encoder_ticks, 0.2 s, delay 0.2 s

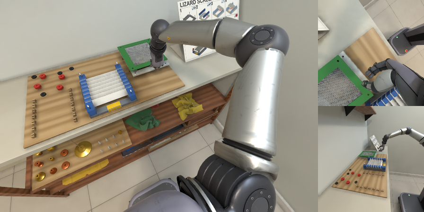R joints 129 43 40 84 111 56 28, 618 -257 1004, 84 1 -54, -54 -1 -84, 14, tips 13 26 104, 20 52 105, 5 53 105, -8 34 55. Torso joints 753. Base. Head -27 56. Camera 115 -34 1415, 51 -25 -83, -45 -89 0
3519,2538,2499,3003,3313,2689,2361,14,13,26,104,20,52,105,5,53,105,-8,34,55,753,0,0,2048,1746,2680

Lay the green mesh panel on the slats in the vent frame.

3413,2498,2506,2926,3313,2623,2343,15,13,26,105,20,53,105,5,53,105,-8,34,55,753,0,0,2048,1746,2680
